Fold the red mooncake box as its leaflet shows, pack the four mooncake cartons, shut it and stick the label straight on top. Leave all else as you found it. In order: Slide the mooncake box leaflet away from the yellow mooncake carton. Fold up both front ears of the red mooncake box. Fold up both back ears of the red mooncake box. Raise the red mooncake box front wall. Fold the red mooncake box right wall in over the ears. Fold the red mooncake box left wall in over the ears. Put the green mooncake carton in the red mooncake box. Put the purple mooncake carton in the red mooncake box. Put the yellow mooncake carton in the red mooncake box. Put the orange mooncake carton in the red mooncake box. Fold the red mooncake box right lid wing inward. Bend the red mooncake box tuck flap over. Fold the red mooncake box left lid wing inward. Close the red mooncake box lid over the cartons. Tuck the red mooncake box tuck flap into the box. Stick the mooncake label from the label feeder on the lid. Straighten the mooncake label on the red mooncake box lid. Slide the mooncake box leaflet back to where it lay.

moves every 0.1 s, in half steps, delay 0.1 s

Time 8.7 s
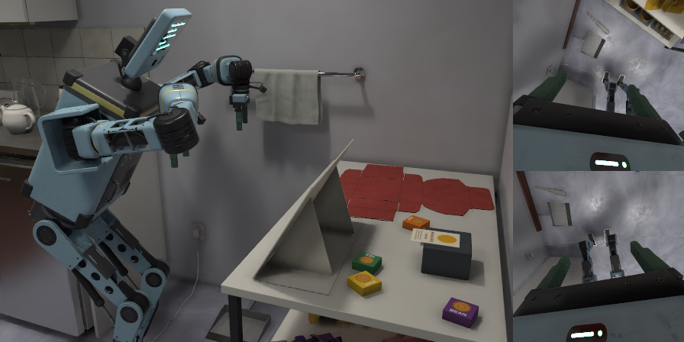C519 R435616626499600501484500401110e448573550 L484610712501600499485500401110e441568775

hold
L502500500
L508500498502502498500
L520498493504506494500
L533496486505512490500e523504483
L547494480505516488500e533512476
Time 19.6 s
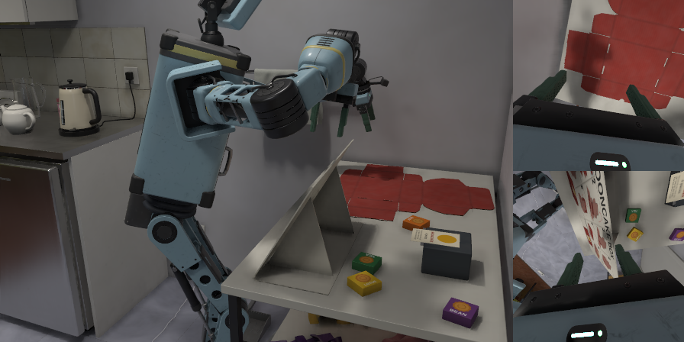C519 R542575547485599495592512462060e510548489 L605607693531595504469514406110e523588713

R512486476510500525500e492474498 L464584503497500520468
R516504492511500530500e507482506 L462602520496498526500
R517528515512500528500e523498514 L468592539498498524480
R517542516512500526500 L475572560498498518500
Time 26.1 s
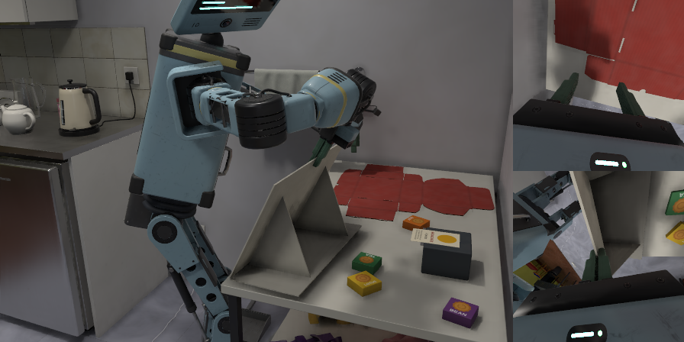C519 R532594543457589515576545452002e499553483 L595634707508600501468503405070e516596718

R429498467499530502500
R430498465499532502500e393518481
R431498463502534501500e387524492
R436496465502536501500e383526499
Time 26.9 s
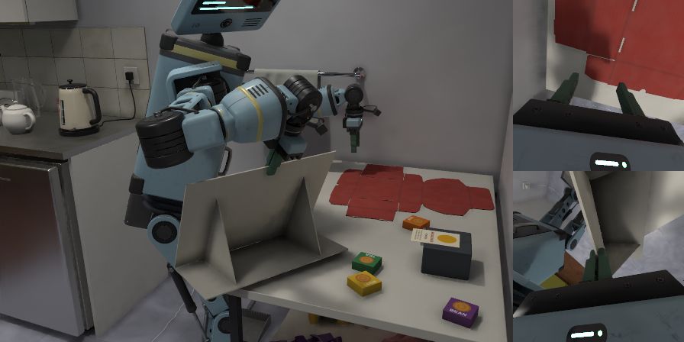C519 R504594528469589535544545422003e451559479 L595634707508600501468503405070e516596718

R466498466500536500500e411458532
R472496468499536502500e423458532
R477498468500538503500
R483498467499538502500
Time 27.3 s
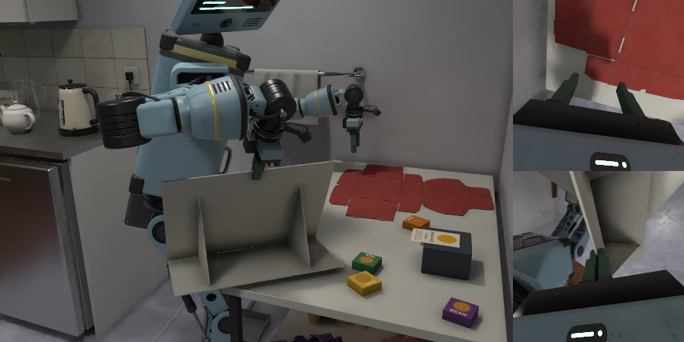C519 R497594520480589542521545413003e432551486 L595634707507600501468503405070e516596718

R484500469499536502500
R489500470500536500500
R492502472502534501500
R496510483502522501500
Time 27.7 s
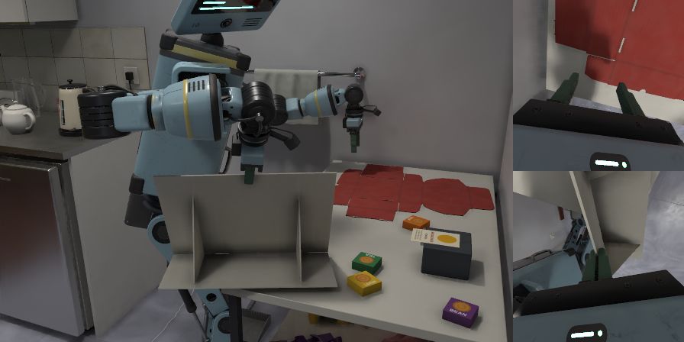C519 R494594514492589545495545411003e421549492 L595634707508600501468503405070e516596718

R498518493e488510505
R500514500500502500500
hold
hold
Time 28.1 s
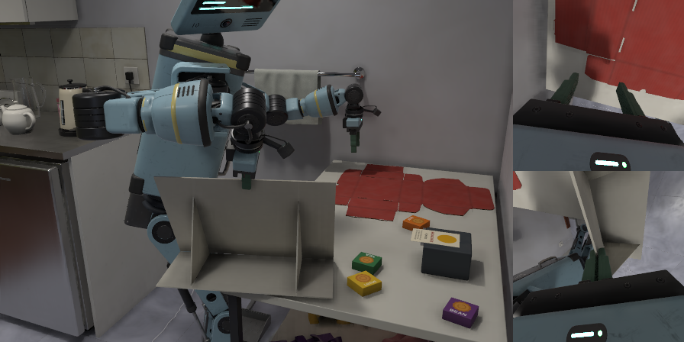C519 R493596511497588548486547413003e419550494 L595634707508600501468503405070e516596718

hold
R500508503496500499540
R500508503496500499540
R500506503498500499535
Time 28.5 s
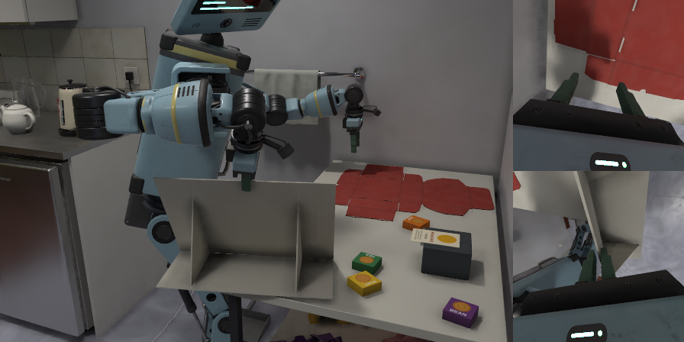C519 R493596511497588547486546412017e419550494 L595634707508600501468503405070e516596718

hold
hold
hold
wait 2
R510460488499500502505 L497506495
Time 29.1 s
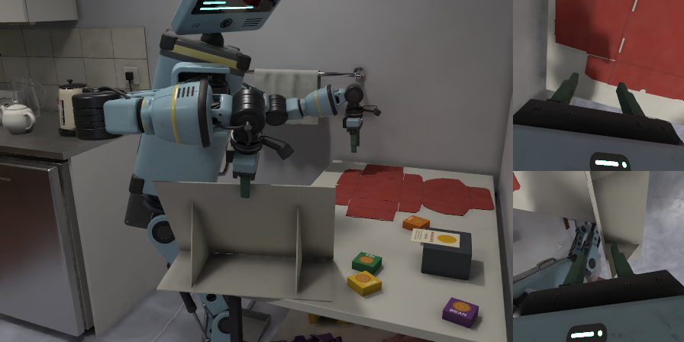C519 R493597511497589546486546412045e418550494 L595634707508600501468504405070e516596718

R524426484497502500507 L492512491
R550436515496502499500 L491516489
R570464556493502499500e567488460 L492516491
R578480578493502499500e583494454 L493516489
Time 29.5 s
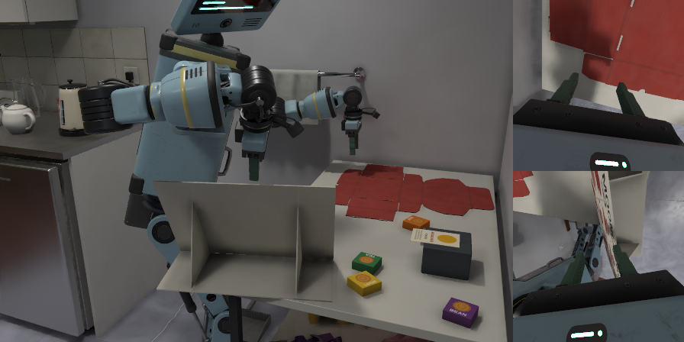C519 R500585513498590544485543411052e424546491 L593636705508600501468504405070e515598718

R577482583494502498500e593492458 L492514488
R574484583493504496500e605494462 L492512488
R571486586491504498503e618502465 L491514489
R570488590491504498500e637512471 L492512488
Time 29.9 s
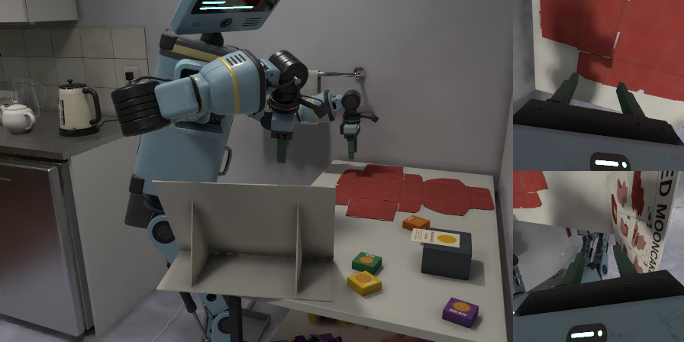C519 R516581531499592538483537409052e443545482 L592639703508600501468504405070e514600717

R568492591493504499504 L492512488
R568494593493504496500 L493510486
R562500594491504498500 L492514485
R557504597491504498500 L493510484
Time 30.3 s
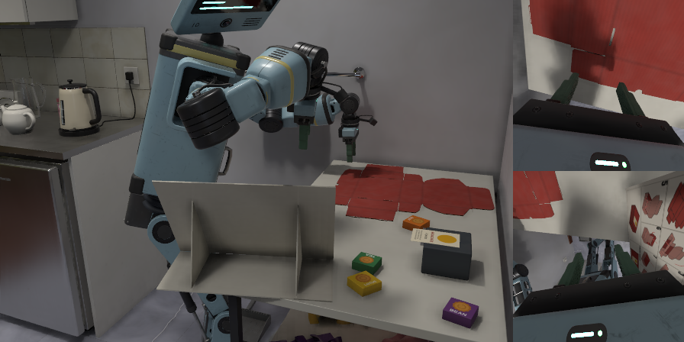C519 R530580550500595532481531407057e476549478 L590642700508600501468504405070e512602717

R556508599491504498503 L493506484
R551512601490504497500e653534573 L497500485
R547520599488504498500e632522582 L501492490
R546526598488506498500 L505486497
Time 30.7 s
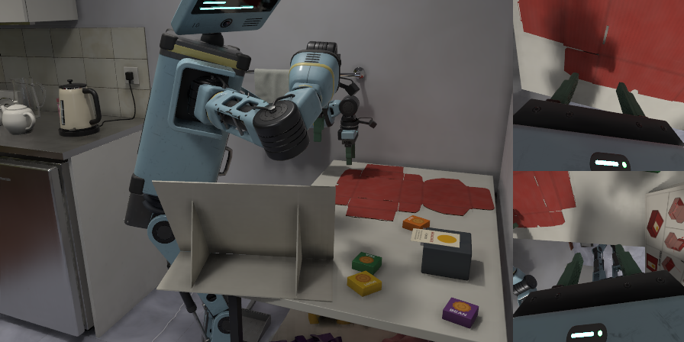C519 R541582571502597524479524405060e511559490 L589643697508600501468504405070e512604716

R543532596490506497503 L509484505
R539542593490504497500 L508488509
R537548593488502498500 L508486512
R535554589490504499500e557500587 L508488515
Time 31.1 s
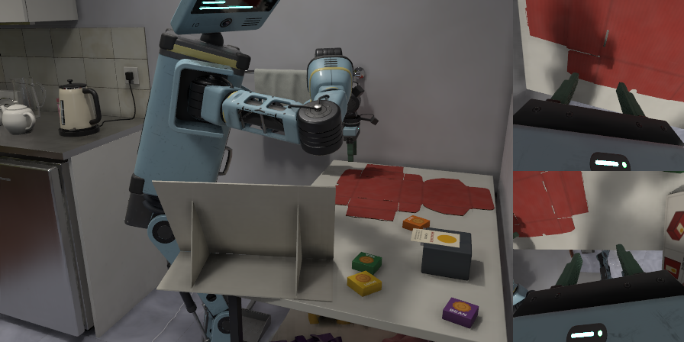C519 R550589592503599515475516404063e534563510 L591640698508600501468503405070e513602715

R535562586490504499503e548498582 L507488516
R535568579490504497500e540512583 L507488516
R534572575490504497500e532526584 L507492514
R533576572491504498500e523528582 L508490515
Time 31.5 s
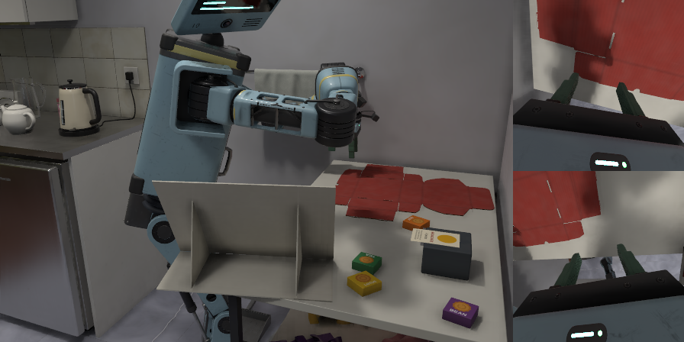C519 R557603610504600507472508404066e545565530 L592637701507600501468503405070e514600716

R534582568491502498503 L507490516
R533586564490502499500 L507490516
R534586559490502499500 L508492515
R533586554491502498500 L507492516
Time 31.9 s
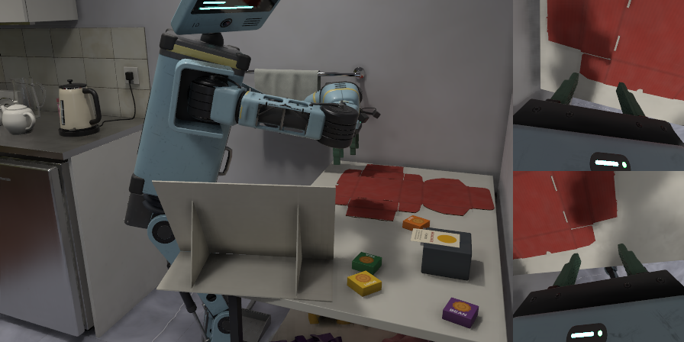C519 R565620625505600499470500405069e549571548 L594635704508600501468503405070e515598717

R530578546494502498500 L507492514
R518552528 L504496508
R509528511498502499500 L502498504
R504510501
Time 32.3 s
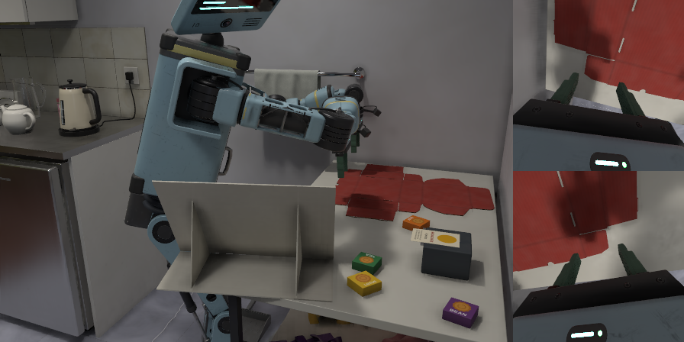C519 R570633634506600495468497405069e548578561 L595634707508600501468503405070e516596718

hold
hold
E508499
E531497
E563495
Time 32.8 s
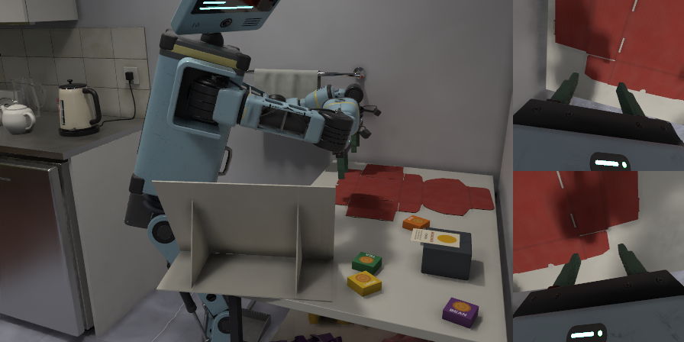C519 R570634634506600494468496405069e548578562 L595634707508600501468503405070e516596718

E596493
E620491
E631490
E626490
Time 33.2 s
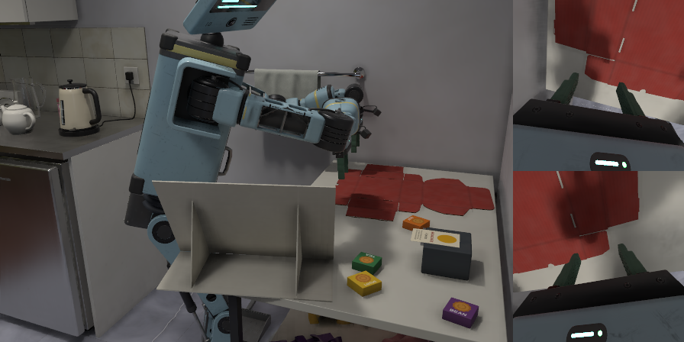C519 R570634634506600494468497405069e548578562 L595634707508600501468503405070e516596718

E605491
E571494
hold
hold
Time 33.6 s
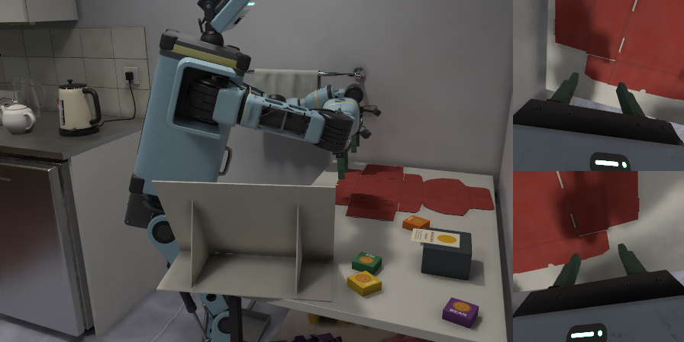C519 R570634634506600494468497405069e548578562 L595634707508600501468503405070e516596718

hold
hold
hold
hold
R500506500502500502500 L500506502
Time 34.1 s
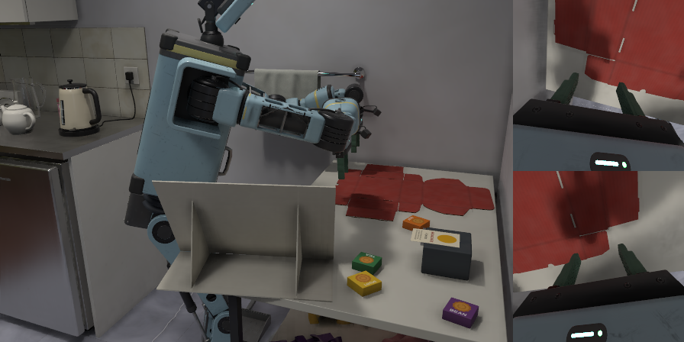C519 R570634634506600494468497405069e548578562 L595634707508600501468503405070e516596718

R494538498508500504500 L502536508496500506500
R488570496514500504500e488538474 L504570516492500512500
R486580498516500504500e486542474 L506580516490500512500
R490568498512502504500e486536480 L506568512492500510500
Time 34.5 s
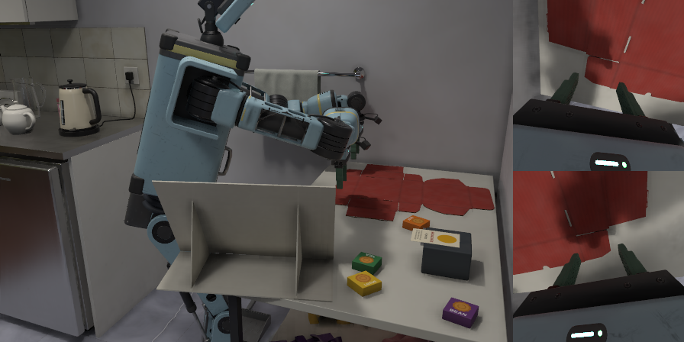C519 R569644633503600501468502405069e547583559 L596644709502600497468498405070e517596716

R492550498506500502500 L504548508
R496536500504500500500 L500536504
R500528500 L500530502500500500500
R500526500 L500528500
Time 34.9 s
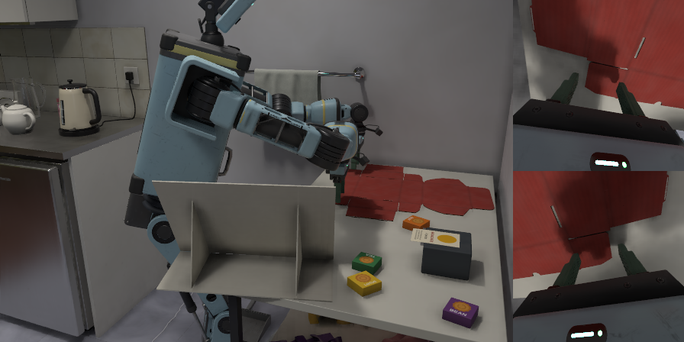C519 R567654633502600506467506406069e544589557 L596654711498600494468494405070e520594712

R500526500 L500526500
R500524500 L500524500
R498516500
L500512500
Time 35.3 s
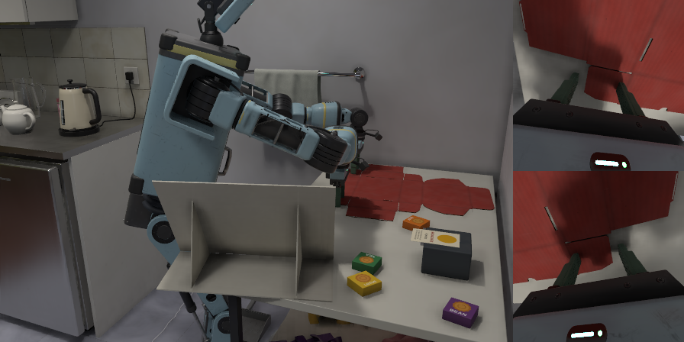C519 R568657633502600506467506406069e543591557 L596658711499600495468495405070e521594710

hold
hold
R500508504506500498500 L498506494494500504500
R502502508508500498500 L496500490490500504500
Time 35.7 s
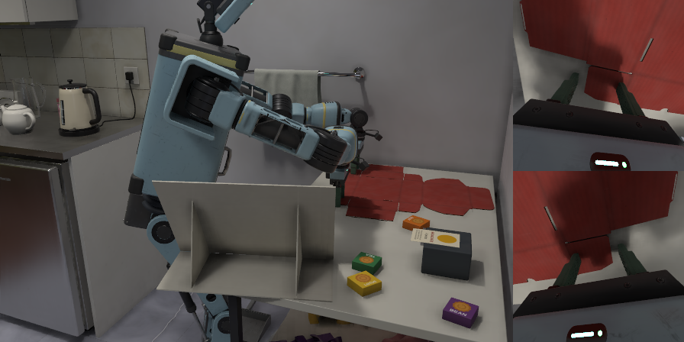C519 R568657633502600505467505406069e543591558 L596658711499600495468495405070e521594710

R504500516508500498500 L494500482
R508500524 L490502476
R510502526 L490502474
R510502524 L492502478
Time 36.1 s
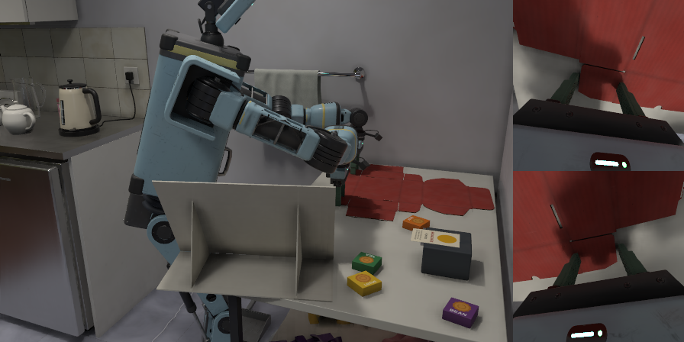C519 R568657636502600507467508406069e544591559 L595658708498600492468492405070e520596710

R506502520
hold
L498502482
hold
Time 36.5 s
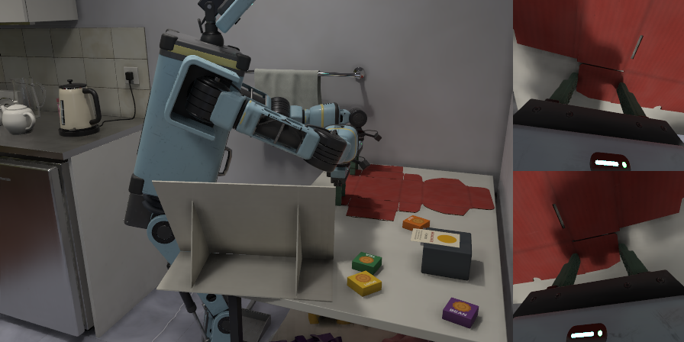C519 R569657636502600505466506406071e544591561 L595658707498600494469493405072e519597711

R504498516 L496500482
R504488514 L498488486
R504472512510500496500 L498476488492502504500
R506456518512500494500e508480488 L496462482490502504500
R508450524514500494496 L492456474486500504495
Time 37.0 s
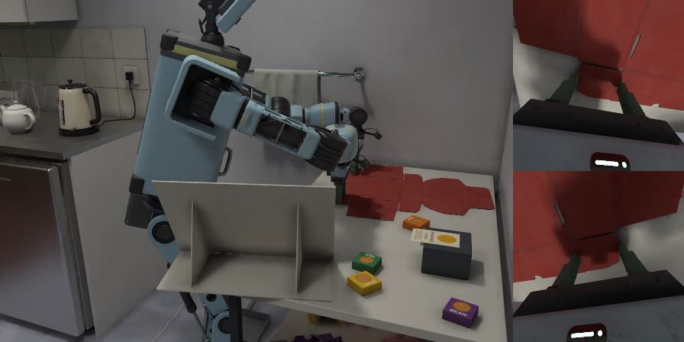C519 R569655636502600507466507406070e544591560 L595655707498600493468492405071e519597711

R512448536518500490500 L490452462480500504500
R516452546524500484484 L486458452472500504484
R516468546526502476500 L486476452466500500500
R518496550528504470484 L486504452460498496485
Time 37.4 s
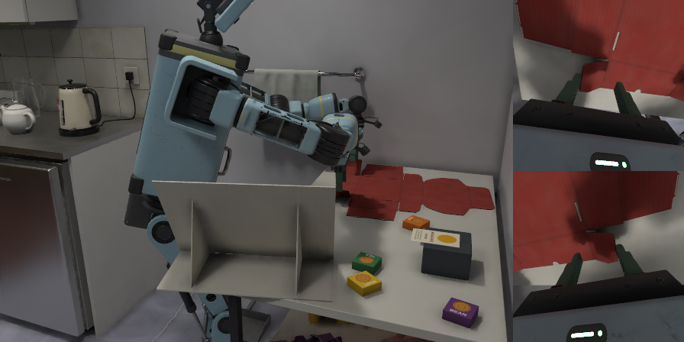C519 R570643640508599515467517407055e545586558 L593643703498599483469483406054e518595714

R518516554530504472500 L486522450458496500500
R519538562534504478491 L482540440456496506491
R519564562532502482500e480554506 L481562436458498508500
R504506490492500506500e502494500 L514508516508500500500
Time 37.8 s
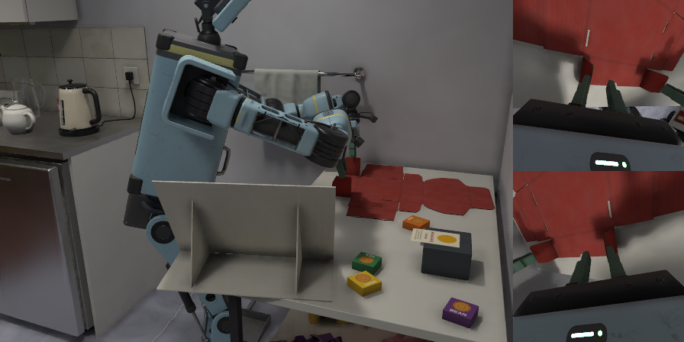C519 R574637650528590534470542414029e544588557 L590638694501591458470460413028e514600715

R506456470
hold
hold
hold
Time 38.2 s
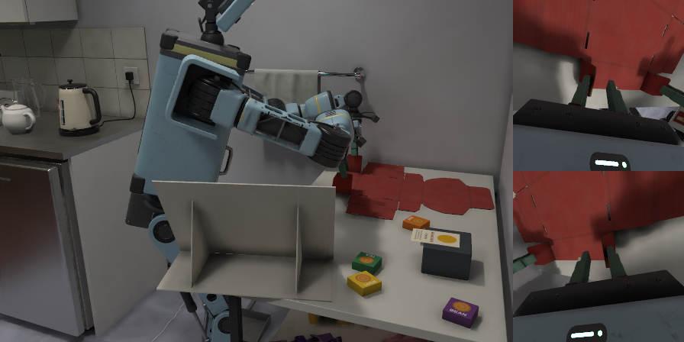C519 R574638649526592531469538413031e545587557 L592639696501592462470463412031e515600715

hold
hold
hold
R498498498500500502489 L500498500500500500489
